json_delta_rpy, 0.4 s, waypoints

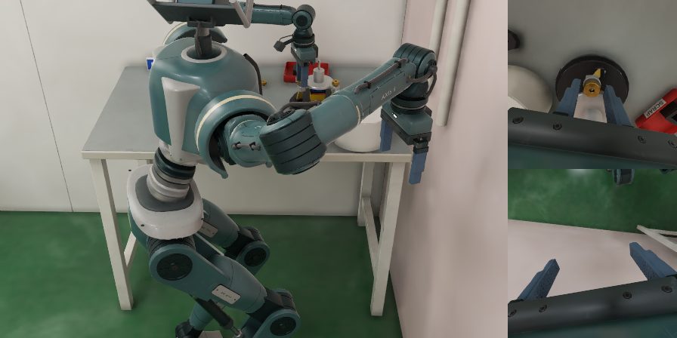R 331 -374 316, 0 0 -100, 0 100 0, 110. L 415 380 124, 0 0 -100, 6 100 0, 36. Base. Camera -213 -1224 977, 23 79 -57, 96 -29 -2

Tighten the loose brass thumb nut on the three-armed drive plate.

{"right": {"position": {"x": 0.0, "y": 0.1, "z": 0.0}}, "left": {"position": {"x": -0.2, "y": -0.3, "z": 0.6}, "rotation": {"roll": 0.0, "pitch": -0.1, "yaw": 51.2}}, "base": {"forward": -0.2, "left": -0.2, "turn_left": 0.0}}
